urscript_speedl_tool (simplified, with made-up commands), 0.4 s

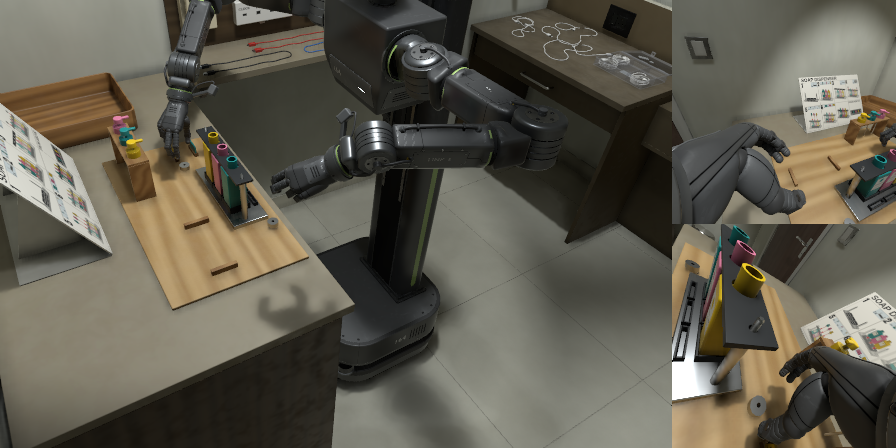R -366 818 1206, 1 100 0, -26 0 -97, 57, tips 13 4 105, 20 74 106, 6 74 105, -9 34 55, -18 33 50. L -58 640 839, -34 76 56, 86 0 51, 42, tips 12 -12 104, 20 -67 105, 5 -66 105, -9 -34 55, -18 -33 50. Base. Camera 1698, 3 66 75, 100 -4 0

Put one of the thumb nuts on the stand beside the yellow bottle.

right: speedl(in_tool([-0.001, 0.000, 0.022, 0.00, 0.00, -0.02]), a=5)
right: rq_move(73)
right: set_thumb([0.000, 0.000, 0.000])
right: set_index([0.000, 0.000, 0.000])
right: set_middle([0.000, 0.000, 0.000])
right: set_ring([0.000, 0.000, 0.000])
right: set_little([0.000, 0.000, 0.000])
left: speedl(in_tool([0.000, 0.000, 0.000, 0.00, 0.00, 0.00]), a=5)
left: rq_move(121)
left: set_thumb([0.000, 0.000, 0.000])
left: set_index([0.000, 0.000, 0.000])
left: set_middle([0.000, 0.000, 0.000])
left: set_ring([0.000, 0.000, 0.000])
left: set_little([0.000, 0.000, 0.000])
set_base([0.000, 0.000, 0.000])
